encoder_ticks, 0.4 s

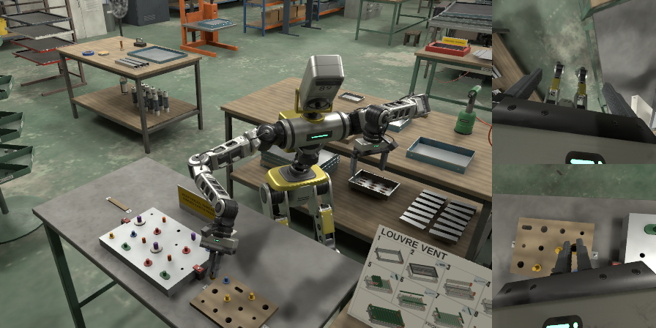R joints 51 77 -50 87 -126 68 54, 500 -572 105, 44 -38 -82, -66 -75 0, 11. L joints 124 18 -95 89 122 -97 71, 402 34 312, 0 0 -100, 0 -100 0, 110. Torso joints 404. Base. Camera 1430 -791 1051, -82 29 -50, 34 94 0
2625,2924,1474,3038,616,2819,2660,11,3454,2258,970,3055,3433,947,2852,110,404,0,0,2048

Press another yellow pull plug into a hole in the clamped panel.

2520,3123,1435,3121,700,2689,2737,0,3454,2258,970,3056,3432,947,2852,110,404,0,0,2048
